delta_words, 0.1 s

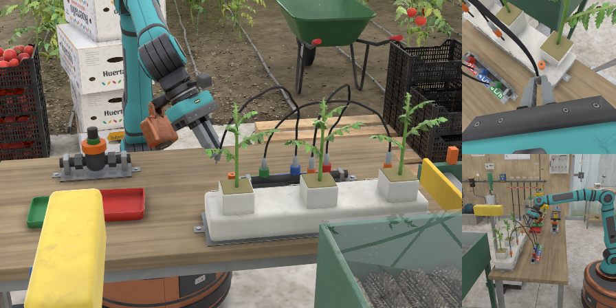R -37 561 1200, 49 80 -34, -53 -4 -85, 11. Camera 705, 0 43 90, 100 1 0

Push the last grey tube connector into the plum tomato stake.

R right 19 up 26 near 32 tipnear 5 cw 1 tipright 12 close 11
